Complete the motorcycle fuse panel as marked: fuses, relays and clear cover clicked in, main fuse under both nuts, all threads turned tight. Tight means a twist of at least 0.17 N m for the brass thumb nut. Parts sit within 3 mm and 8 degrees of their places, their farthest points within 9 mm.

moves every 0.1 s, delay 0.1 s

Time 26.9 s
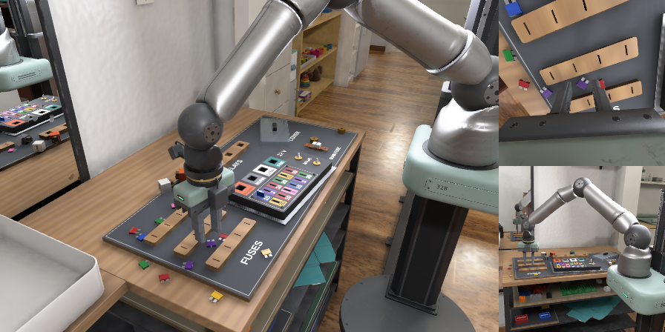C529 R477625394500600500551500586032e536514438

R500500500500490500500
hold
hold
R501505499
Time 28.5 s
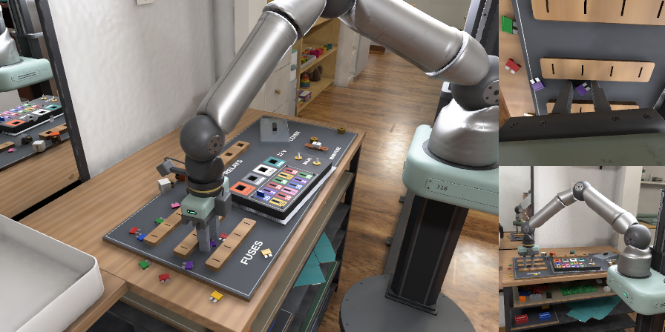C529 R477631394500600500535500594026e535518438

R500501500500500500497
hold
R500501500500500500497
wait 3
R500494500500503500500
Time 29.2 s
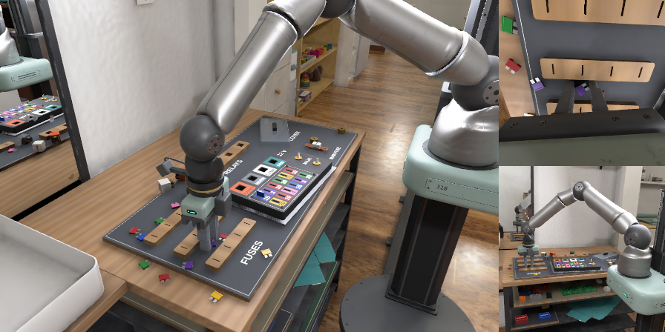C529 R477631394500600500535500594023e535518438

R502488501500507500500
R509486502500510500500
R518488504500511500500
R531493507500512500500
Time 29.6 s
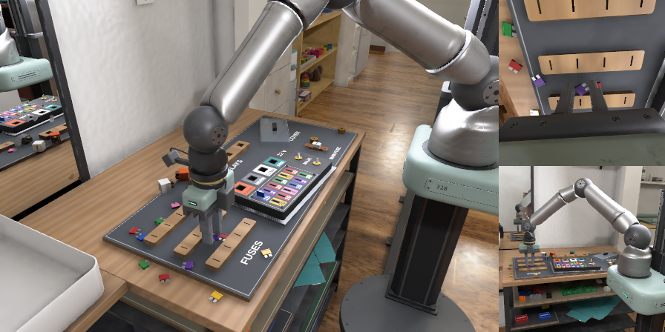C529 R481625395500600500547500588023e538511438

R541497509500512500500
R546499510500512500500
R545501509500512500500
R535506507500512499500
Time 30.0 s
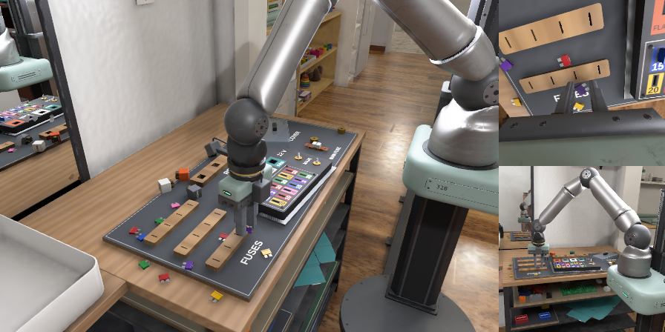C529 R501625399499600500563501577023e548499438

R523510505500512499500
R511512503500509500500
R503510500500506500500
R500508500
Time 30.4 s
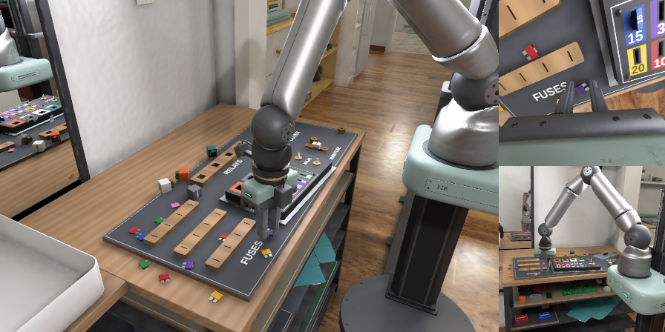C529 R507629400500600500574500568023e549498435

R500505499
R500503500
hold
hold
R499501500500500500509
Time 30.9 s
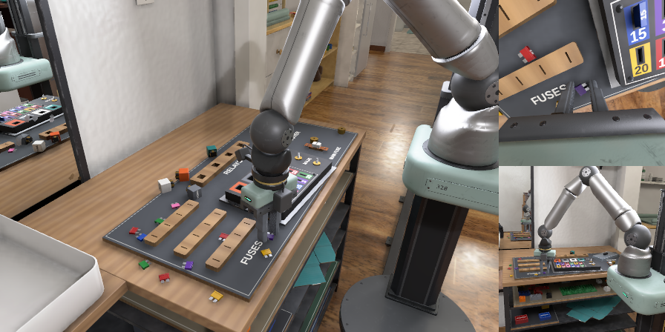C529 R507631400500600500574500567023e548499435

hold
hold
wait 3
R500495500503503499500
R500490500506507498500
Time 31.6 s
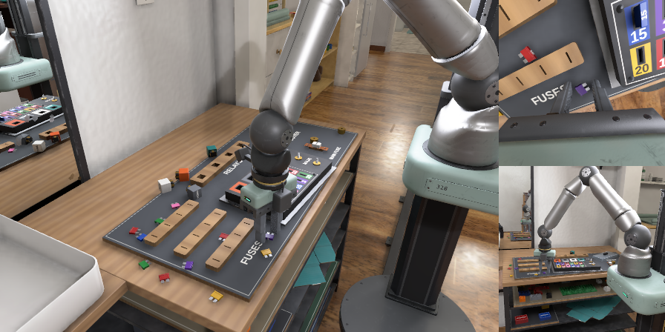C529 R507630400500600501575499566032e548499434

R500488500509510498500
R500491500511512498497
R500495499513513498500
R500499499513513499497
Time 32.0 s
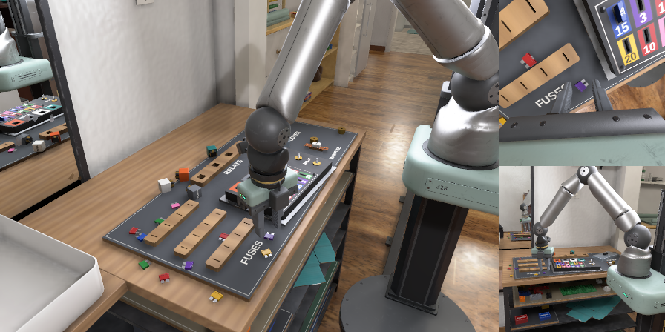C529 R507626400505599515584488553029e550499425

R500500499513513499497
R500500499513513500500
R501500499513512501500
R501500499513512501500
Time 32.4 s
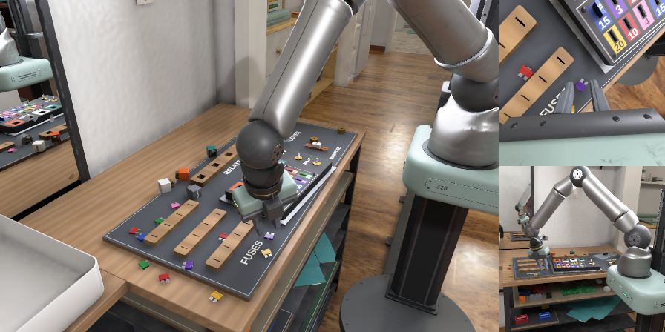C529 R507626399510594533593479531026e549503414

R500500499513512501500
R500501499514511502500
R501500499514511503500
R500500499514511503500
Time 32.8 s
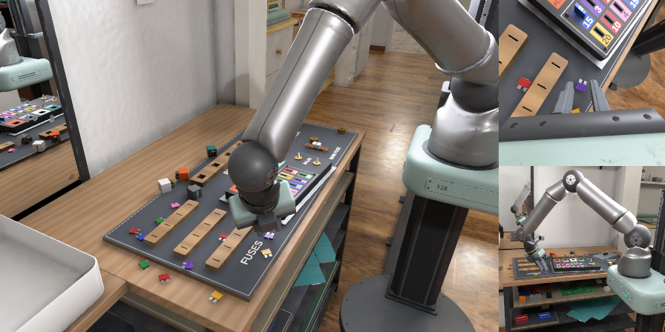C529 R507626399516586549597477509026e548509404

R500500500514511503500
R500501499514510504500
R501500499514509504500
R501500499514509505500
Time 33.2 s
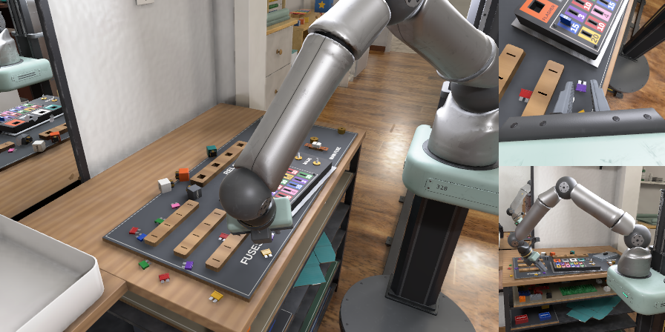C529 R507626398521575563598483489026e547518395

R500500499515509505500
R500501499515509505500
R500501500513507505500e498520488
R500501500510505505500
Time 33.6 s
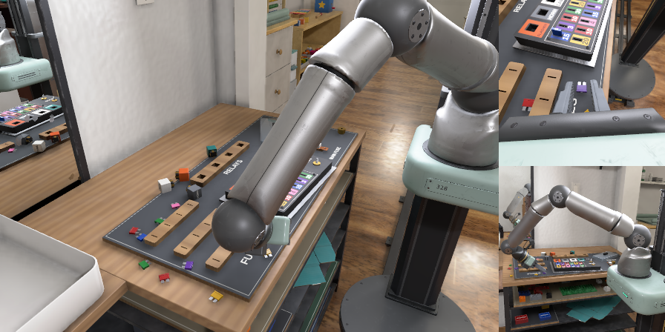C529 R507626398525561575596495473026e547527388

R500501500506503503500
hold
hold
R500503501500501500500
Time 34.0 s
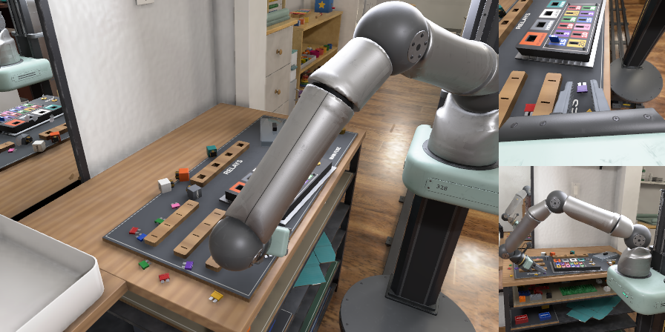C529 R507626398526556579595500469026e547530386

R500506502499502500500
R500506501
R500504500
R500503500
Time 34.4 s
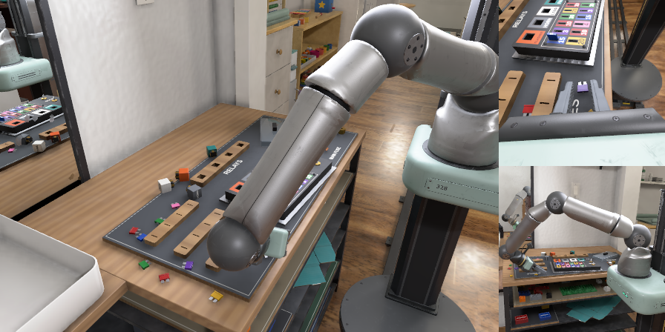C529 R507628398527556578594500467026e546531387

hold
hold
hold
R501501500500500500474
hold
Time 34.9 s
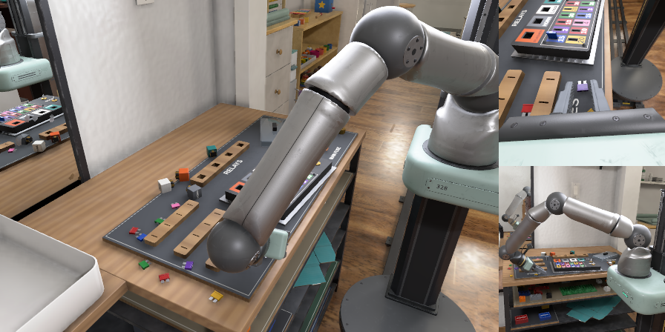C529 R507628399527556578594500467025e546531387

hold
R500501500
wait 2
R500494500496501502500
R500487500491501505500
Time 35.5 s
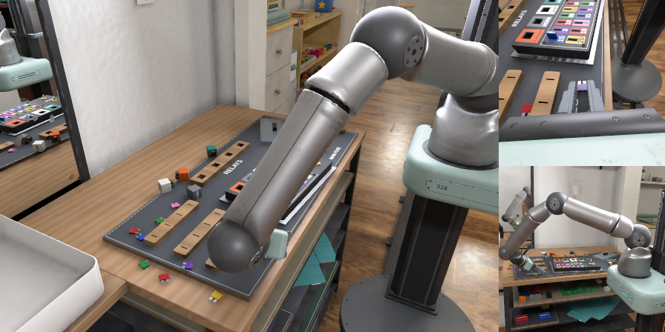C529 R507628398527558577594500467017e546529387

R500478503487501507500
R500474505485501508500
R500475509484501509500
R500479513484501509500
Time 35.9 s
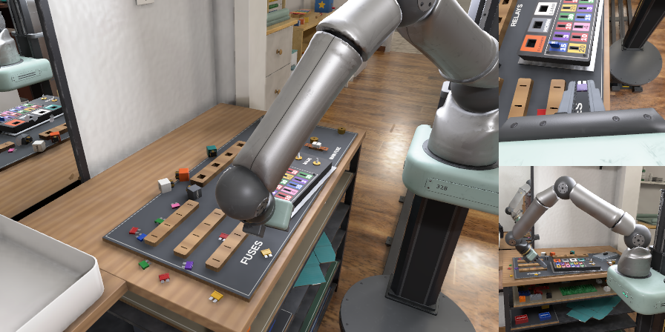C529 R508617401519576562594505465017e552509397

R500486516484502509500
R500493518484502509500
R500497519484501509500
R501499519484501509500
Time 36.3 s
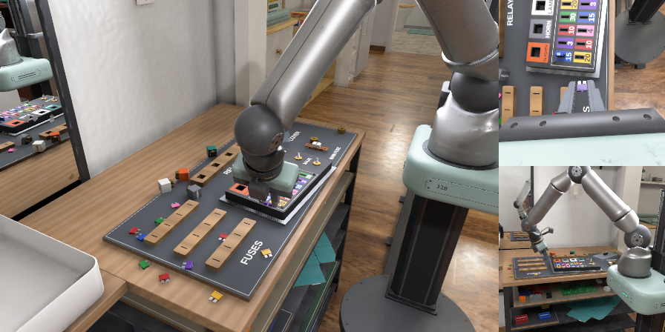C529 R508613409508591540592509461017e559494411

R501499519484502508500
R500499519483502508500
R500500520483502508500
R500500519483502508500
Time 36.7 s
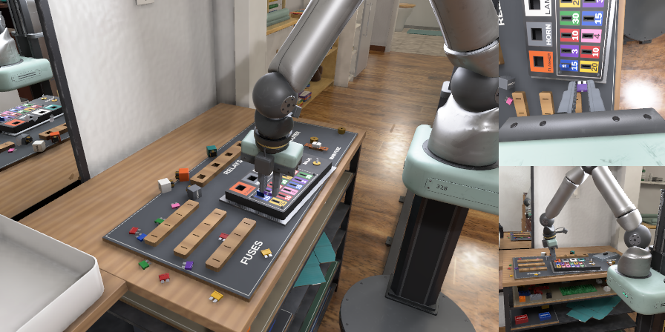C529 R508613417497599516589510456017e565485425

R500500519483502507500
R500500519483502507500
R500501519483502508500
R501500519483502508500
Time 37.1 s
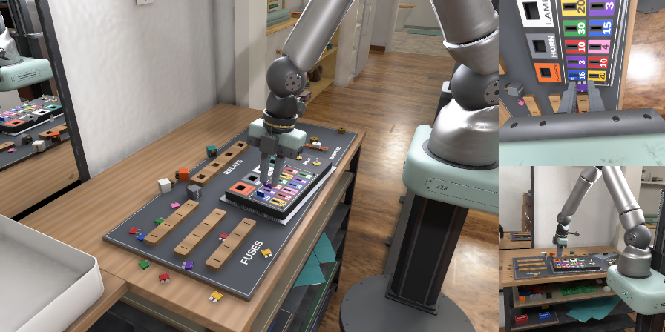C529 R508613426485598491587509451017e568482444

R501500517483502507500e506504556
R500502515483501506500e506510559
R500506511484501506500e504520569
R500510508484501507500e504530576
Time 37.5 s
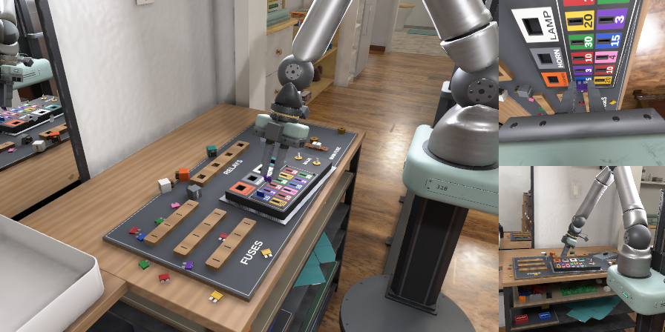C529 R509615432475591467585505447017e571486471

R499512505486501506500
R499511502489501504500
R500506500494501502500
hold
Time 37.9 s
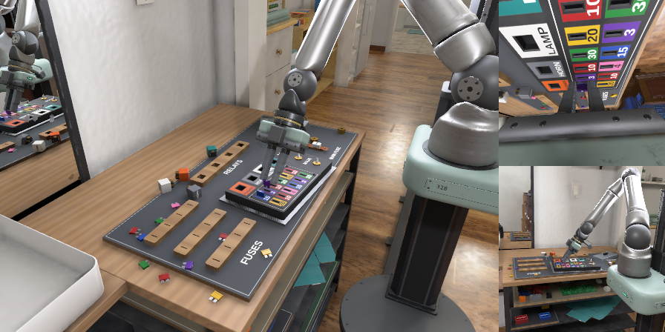C529 R508619433468583454584502445017e572498493

R500501500
hold
hold
R500502500
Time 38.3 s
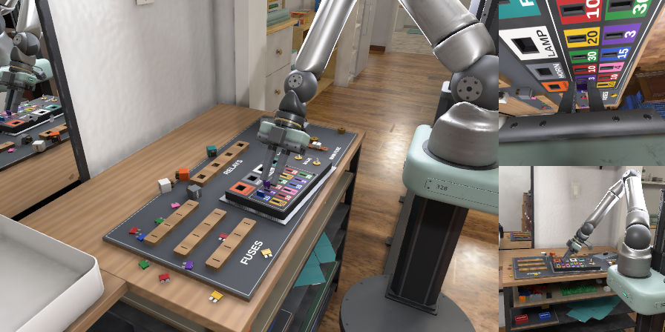C529 R508619433468583454584502445017e572499493

R500504500
R500505500
R500505500
R500507500
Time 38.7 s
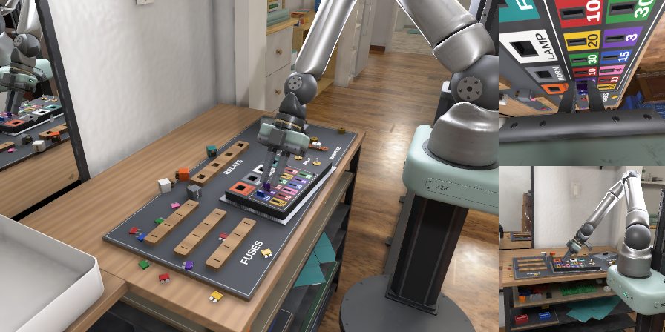C529 R508620433468582453584502445017e571500494

R500509500
R500512500
R500515500
R500514500
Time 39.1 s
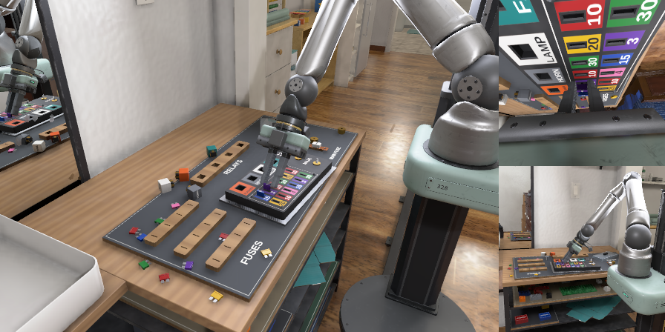C529 R508622433467581452584502446017e571503496

hold
R500507500
R500502500
R500500500
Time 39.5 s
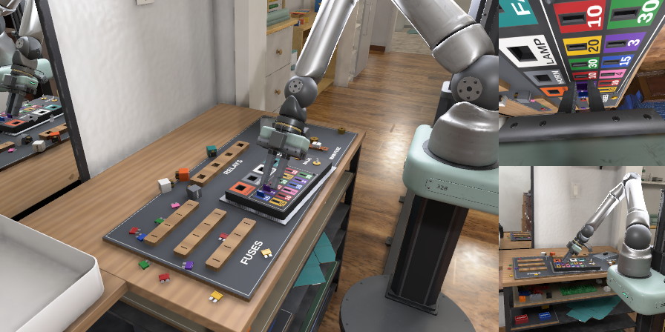C529 R508622433468582453584502445017e571502495

hold
hold
R500500500500500500510
R500500500500500500509
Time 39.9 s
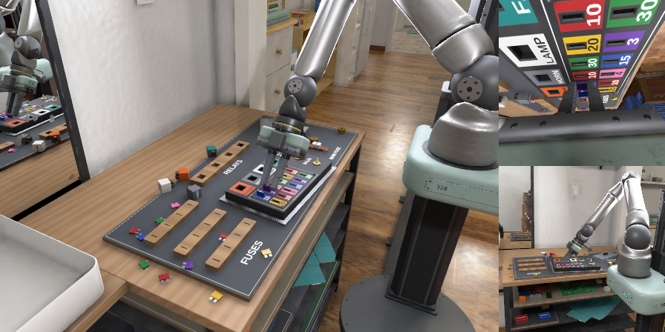C529 R508622433468583454584502445027e570501494

hold
hold
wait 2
R500493500503497502500
R499485500507494504500
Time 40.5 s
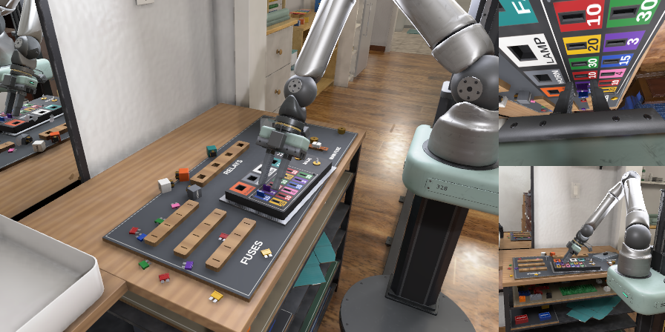C529 R508621433468583454585503447026e571499493

R496479497510491506500
R492479496512489507500
R486484493512488506500
R479491490513488506500
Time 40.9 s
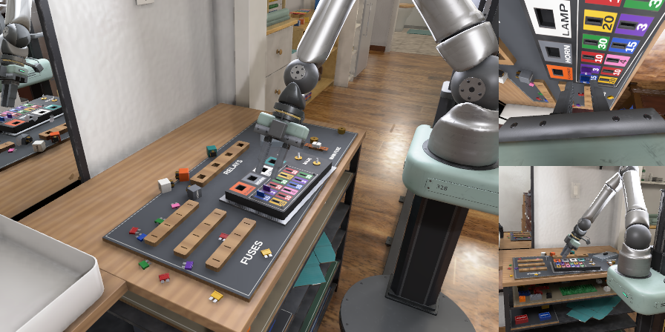C529 R505612431466587464591519463026e572489478

R474497488513488506500
R472499486513488506500
R470500485513488505500
R469499484513488505500
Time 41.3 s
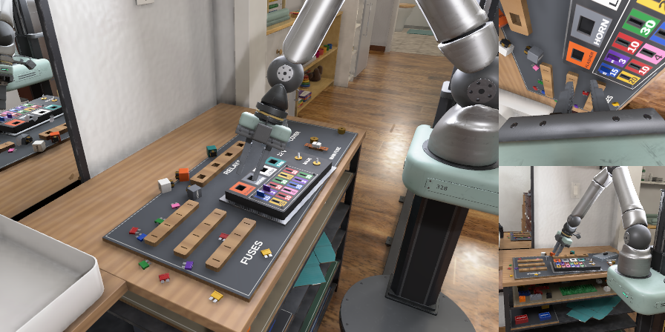C529 R492611425465590475594532486026e565487459

R469499485513488505500
R470500486513488504500
R470500485514488503500
R471500485514488503500
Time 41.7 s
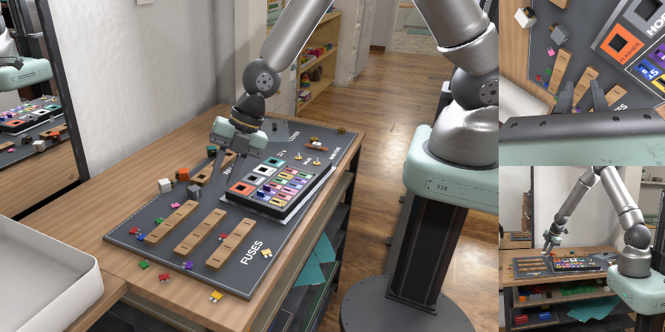C529 R477611418463592488591538514026e558489441

R471500485513488503500
R470501485513488503500
R470501485514488502500
R470500485514487501500
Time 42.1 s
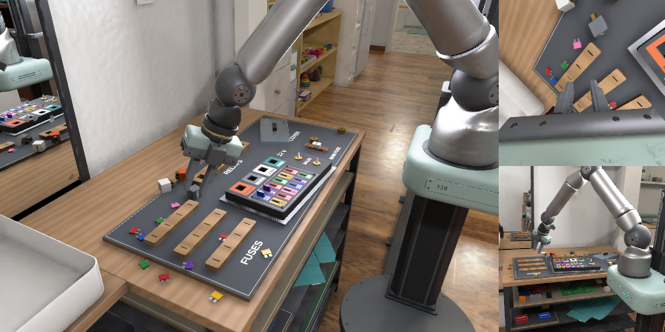C529 R465611412462592499586536536026e552495427

R470500485513487501500
R470501485513488501500
R470502485514488501500
R470504485514488500500e486527477
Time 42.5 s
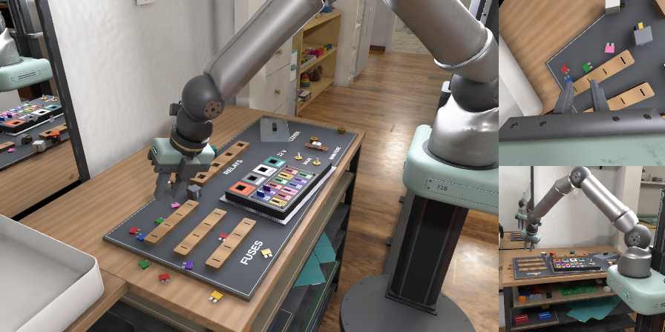C529 R450612405460591512575525561026e546505418

R474510487513488499500e486530479
R478516489513487499500
R484520493514488499500
R489522495513489499500
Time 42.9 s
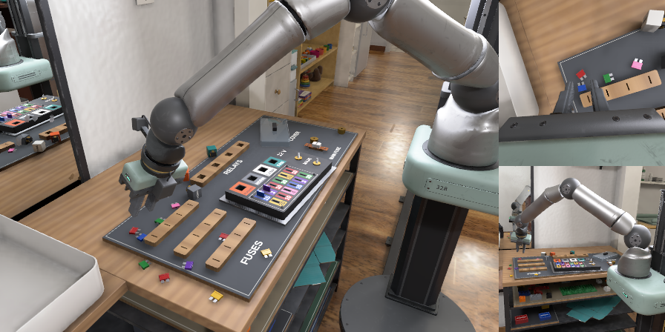C529 R442618401460589522564510576026e540519409

R495518497510491499500
R498513499507494499500
R500506500504497499500
hold
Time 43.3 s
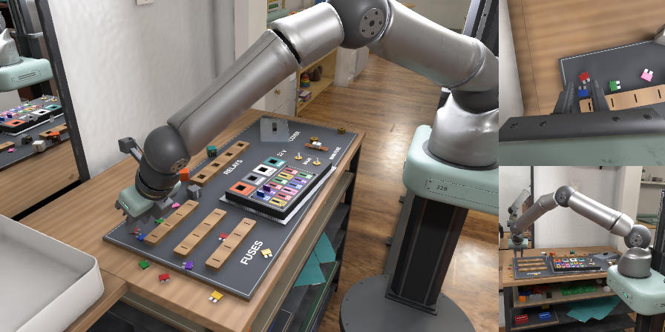C529 R440624400459587528556500583026e538525406

hold
hold
R501504499
R502508498
R501511498
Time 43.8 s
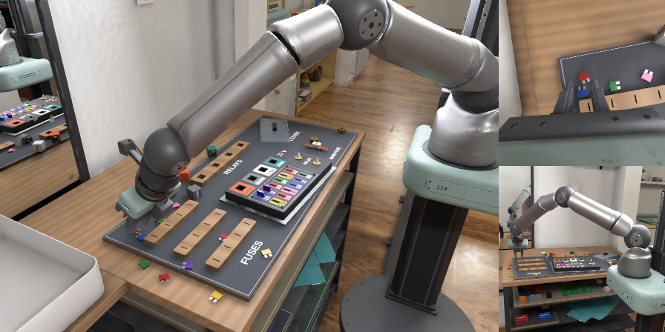C529 R441625400459587528556500583026e538526405

R500511499
R500509500
R500506500
hold
